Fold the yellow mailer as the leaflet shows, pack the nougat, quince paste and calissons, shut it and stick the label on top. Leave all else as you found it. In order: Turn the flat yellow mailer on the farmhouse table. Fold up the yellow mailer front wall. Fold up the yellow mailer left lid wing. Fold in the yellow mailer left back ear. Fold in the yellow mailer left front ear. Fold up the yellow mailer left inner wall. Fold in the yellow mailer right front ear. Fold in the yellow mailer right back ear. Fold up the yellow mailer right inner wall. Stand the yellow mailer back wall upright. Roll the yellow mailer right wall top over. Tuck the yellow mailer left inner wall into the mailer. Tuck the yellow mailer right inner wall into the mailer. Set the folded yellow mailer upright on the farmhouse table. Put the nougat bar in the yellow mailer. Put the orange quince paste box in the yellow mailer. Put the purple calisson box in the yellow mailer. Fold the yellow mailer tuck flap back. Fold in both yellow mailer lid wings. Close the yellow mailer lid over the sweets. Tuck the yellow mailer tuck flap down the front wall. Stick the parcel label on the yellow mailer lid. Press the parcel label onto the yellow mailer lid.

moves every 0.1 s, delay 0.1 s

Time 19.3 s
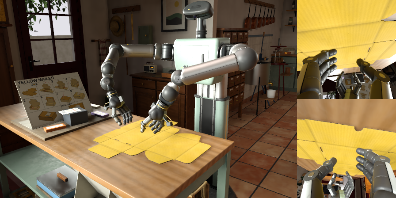C514 R464605564540585466546513588050t500465645i523533647m500533647r477533647e446515660 L496606531455585528428485432050t500535645i523467646m500467646r477467646e600519507

R539499537504484498500e499493507 L472497464498489504500
R539499536504484498500e500493503 L472497465498489503500
R539498535504484499500e500495501 L470497465497488503500
R539498534504485499500e500495499 L470496465497488504500
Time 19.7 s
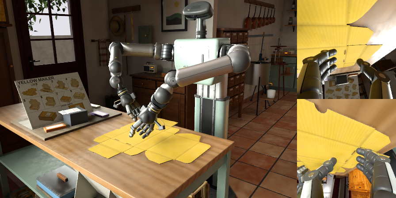C514 R481605580548586481525507597050t500465645i523533647m500533647r477533647e446512664 L482605515447583517442480421050t500535645i523467646m500467646r477467646e593522509

R540499534504485498500 L471497466497489504500
R539500532503485498500 L471498467497489503500
R536502530503486498500 L473500470497490503500
R524510520503491499500 L482508480498493502500
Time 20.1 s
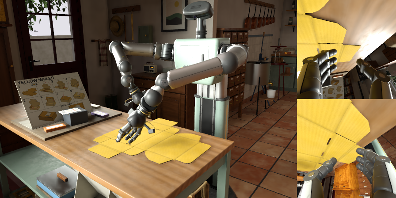C514 R499604595552585497502502600050t500465645i523533647m500533647r477533647e446511665 L468605499442581505457474413050t500535645i523467646m500467646r477467646e581524514

R513518510502495499500 L491517490498496501500
R505520504 L498520496499498501500
R502517501 L501517499
R502509500 L502509501
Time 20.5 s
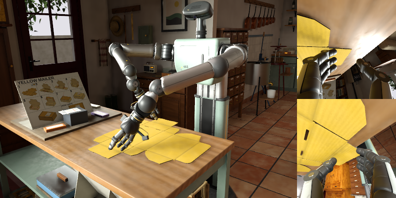C514 R505611601553584504493500600050t500465645i523533647m500533647r477533647e446515661 L462611493440580499464472411050t500535645i523467646m500467646r477467646e575529518

hold
R501501501 L502500501
hold
Ri500500501
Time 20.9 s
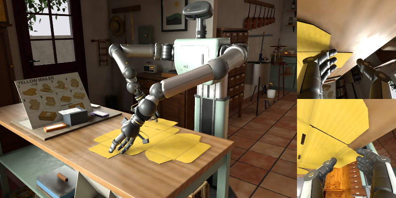C514 R506614601553585504493499600050t500465645i523533646m500533647r477533647e446516660 L462613493440580499464472411050t500535645i523467646m500467646r477467646e574531518

hold
hold
L502500501
Ri500501501
Li500499501
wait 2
R496501491e501496491 L499501505i500498501
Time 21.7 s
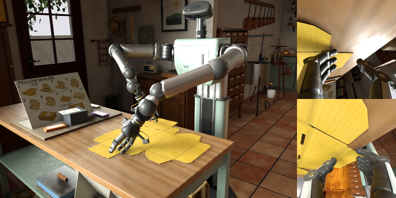C514 R506613601553585505493499600050t500465645i523532646m500533647r477533647e446516660 L463613493440580499464472411050t500535645i523468646m500467646r477467646e574531518

R490501484499500500500e502497487 L498502508
R487501487i500499501 L502502505500501500500i500497501
R487502496498500500500 L508502500501502500500i500495501
R485501501497500500500i500497500 L514502498501503500500i500494501
